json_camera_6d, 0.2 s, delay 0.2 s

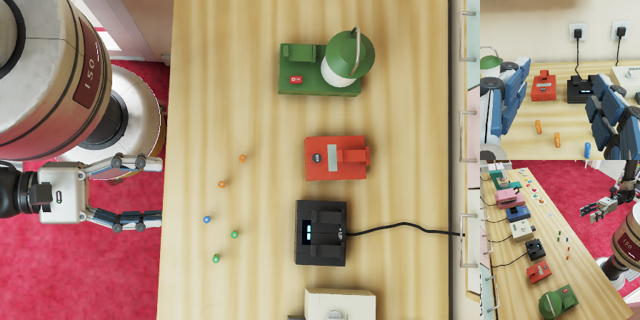R -138 49 704, 99 1 17, -4 98 19, 73. Camera 968, 0 -9 -100
{"arm": {"position": [-0.138, 0.049, 0.704], "rotation": [0.163, 0.196, -0.967, -0.038, 0.981, 0.192], "gripper": 0.073}}

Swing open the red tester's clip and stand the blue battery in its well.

{"arm": {"position": [-0.036, 0.020, 0.733], "rotation": [0.336, 0.063, -0.940, 0.006, 0.998, 0.069], "gripper": 0.065}}
